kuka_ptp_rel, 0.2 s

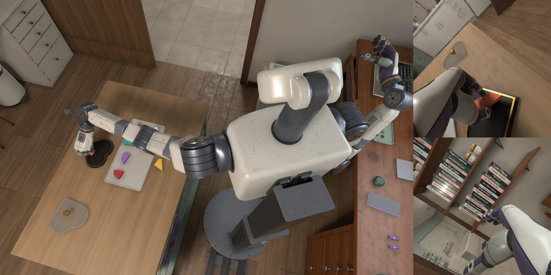R joints -5 15 75 137 77 -67 65, 347 -491 468, 87 48 9, 48 -88 3, 96, tips 15 -12 123, 21 106 124, 4 106 125, -13 107 122, -28 104 102. L joints 40 25 45 42 -51 -91 96, 417 687 37, -1 0 -100, 80 -60 -1, 10, tips 15 -30 124, 16 -64 125, 6 -45 62, -10 -43 56, -22 -42 51. Torso joints 852. Base. Camera -196 283 1164, 43 -12 -90, -26 -97 1

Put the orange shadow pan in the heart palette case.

L: PTP_REL {A1 -0.04, A2 0.08, A3 0.03, A4 -0.82, A5 0.05, A6 0.55, A7 0.57}
L: GRIP(0.0)
